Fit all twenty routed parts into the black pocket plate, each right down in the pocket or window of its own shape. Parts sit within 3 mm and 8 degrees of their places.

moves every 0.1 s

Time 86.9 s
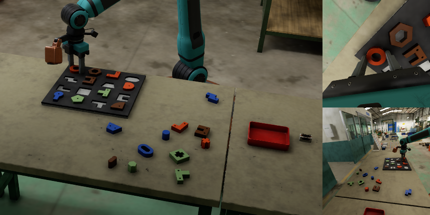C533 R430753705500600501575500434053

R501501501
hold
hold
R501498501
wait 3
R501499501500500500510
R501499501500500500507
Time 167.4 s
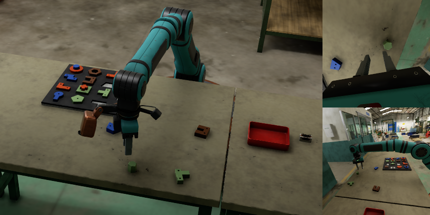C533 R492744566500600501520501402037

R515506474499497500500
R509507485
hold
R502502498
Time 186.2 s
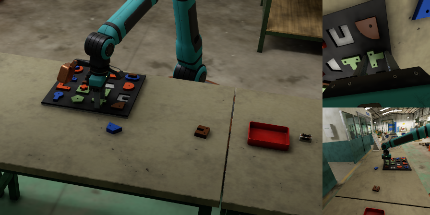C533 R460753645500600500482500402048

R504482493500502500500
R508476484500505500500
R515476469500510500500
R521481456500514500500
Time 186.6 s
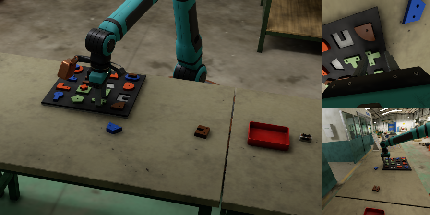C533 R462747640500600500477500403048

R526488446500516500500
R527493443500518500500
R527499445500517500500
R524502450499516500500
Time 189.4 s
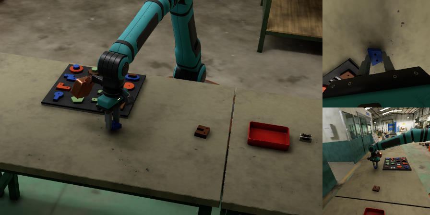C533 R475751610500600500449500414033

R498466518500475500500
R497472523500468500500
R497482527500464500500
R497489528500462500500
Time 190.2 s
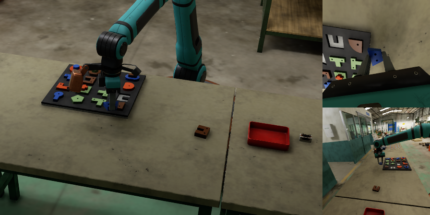C533 R473742626500600500525500403033

R497499528500460500500
R497498529500460500500
R496498529500461500500
R496498529500461500500
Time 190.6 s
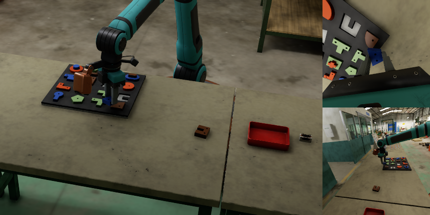C533 R472742635500600500564500423033

R496498528500461500500
R497499528500460500500
R496498529500460500500
R497498529500460500500
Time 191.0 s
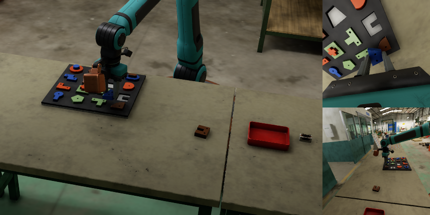C533 R470742644500600500591500459033

R496498529500460500500
R497498529500461500500
R496499529500461500500
R496499529500461500500
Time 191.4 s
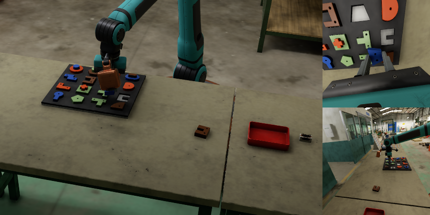C533 R469742653500600500600500501033

R497498528500460500500
R497499528500460500500
R496498528500460500500
R496499529500461500500
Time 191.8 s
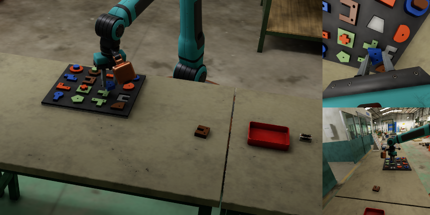C533 R468742662500600500590500544033

R496498529501461500500
R497498529501461500500
R497499529501460500500
R497500528500460500500
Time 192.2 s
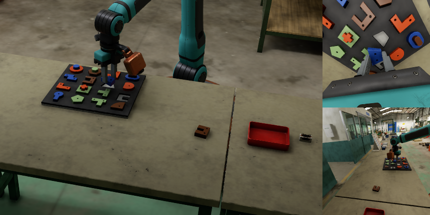C533 R467742670500600500562500578033

R497503528500462500500
R496506526500465500500
R497512522501470500500
R498516517501476500500
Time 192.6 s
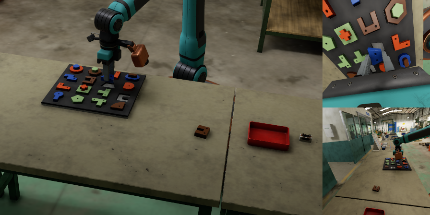C533 R465745678500600500528500596033

R499518512501484500500
R500516507
R501510503
hold
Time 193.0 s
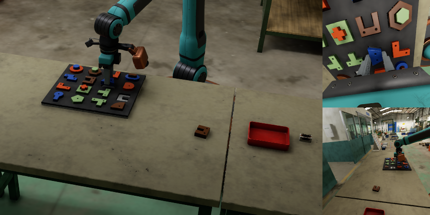C533 R465750680500600501518499598033

R501501501
hold
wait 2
R501499501499499500500
R501500500
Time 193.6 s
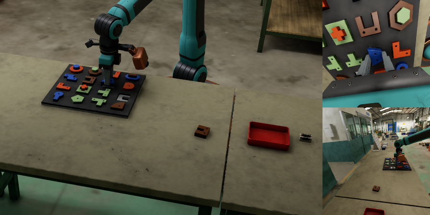C533 R465750680500600501518499598033

R501502500
R501504500
R501505501
R501506501
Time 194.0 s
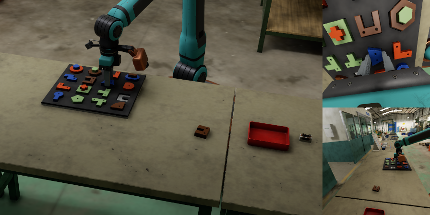C533 R465752680500600500517500599033

R501506501
hold
hold
R501499501
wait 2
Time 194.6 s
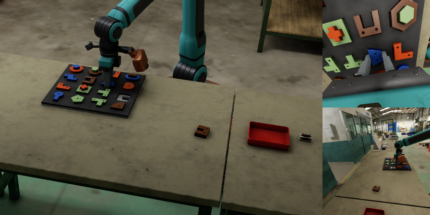C533 R465753680500600500517500598033

hold
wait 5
R501499501500500500510
R501499501500500500507
hold
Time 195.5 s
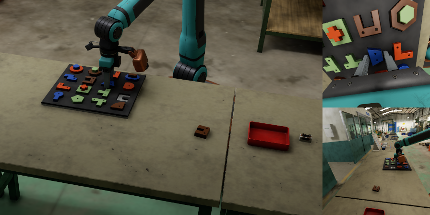C533 R465753680500600500517500598043

hold
R501497501
R501492501
R503487498
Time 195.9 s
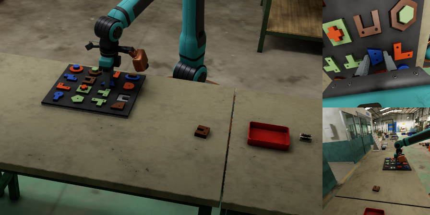C533 R465753680500600500517500598040

R511480492
R522476484500501500512
R536478475500502500500
R547483467500503500524
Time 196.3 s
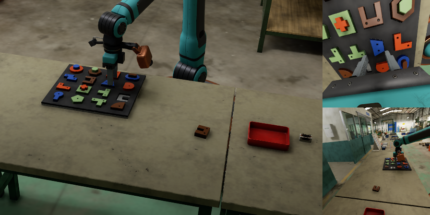C533 R471746676500600500518500598052

R554490462500503500500
R557494459500503500500
R558497459500503500500
R559498459499503500500
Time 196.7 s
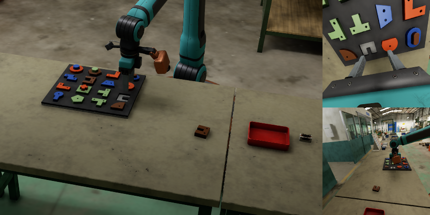C533 R487744663500600501522499598064

R559498459499503500500
R559498458499503499500
R558499458499503499500
R558500458499503499500
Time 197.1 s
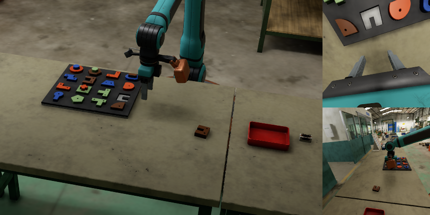C533 R506744649500600501525499597064

R558499459499503500500
R558499459500503500500
R558499458500503499500
R558499458500503499500
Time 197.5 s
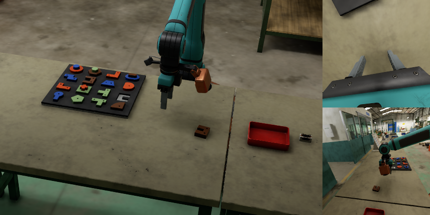C533 R524744636499600501529499596064

R558500458499503499500
R558500459499503500500
R555502461499503500500
R550504465
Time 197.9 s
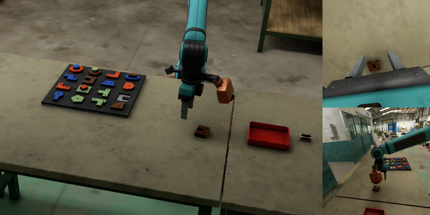C533 R542744622499600501532500595064

R541506471499502499500
R532509477
R520510486
R511510492
